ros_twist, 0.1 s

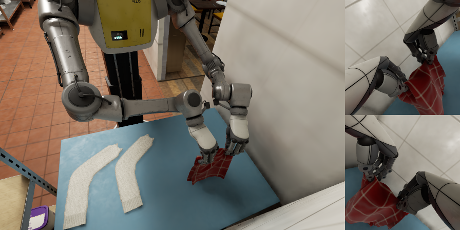R 704 84 1072, 23 0 -97, 97 2 23, 0, tips 17 39 135, 24 55 135, 7 54 137, -11 51 132. L 717 189 1073, 19 -12 -97, -85 48 -23, 0, tips 18 -45 134, 25 -63 135, 6 -58 138, -11 -54 132. Base. Camera 872 -219 1642, -54 38 -75, 48 87 10

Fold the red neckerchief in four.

right_twist: {linear: {x: -0.115, y: 0.002, z: -0.112}, angular: {x: 0.01, y: -0.10, z: -0.11}}
right_gripper: {position: 0.000}
right_thumb: {thumb_x: 0.000, thumb_y: 0.000, thumb_z: 0.000}
right_index: {index_x: 0.000, index_y: 0.000, index_z: 0.000}
right_middle: {middle_x: 0.000, middle_y: 0.000, middle_z: 0.000}
right_ring: {ring_x: 0.000, ring_y: 0.000, ring_z: 0.000}
left_twist: {linear: {x: -0.105, y: 0.012, z: -0.114}, angular: {x: -0.04, y: -0.05, z: -0.06}}
left_gripper: {position: 0.000}
left_thumb: {thumb_x: 0.002, thumb_y: 0.009, thumb_z: -0.005}
left_index: {index_x: 0.000, index_y: 0.000, index_z: 0.000}
left_middle: {middle_x: 0.000, middle_y: 0.000, middle_z: 0.000}
left_ring: {ring_x: 0.000, ring_y: 0.000, ring_z: 0.000}
cmd_vel: {linear: {x: 0.000, y: 0.000}, angular: {z: 0.00}}
